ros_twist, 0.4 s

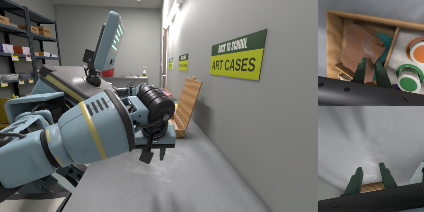R 468 -335 130, -4 47 -88, -100 -10 -1, 39. L 425 211 50, 5 -51 -86, -8 86 -51, 22. Base. Camera 495 -791 398, -3 97 -23, 100 3 2

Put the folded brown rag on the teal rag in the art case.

right_twist: {linear: {x: 0.000, y: 0.000, z: 0.000}, angular: {x: 0.00, y: 0.00, z: 0.00}}
right_gripper: {position: 0.039}
left_twist: {linear: {x: -0.004, y: 0.024, z: 0.036}, angular: {x: 0.08, y: 0.01, z: 0.02}}
left_gripper: {position: 0.022}
cmd_vel: {linear: {x: 0.000, y: 0.000}, angular: {z: 0.000}}
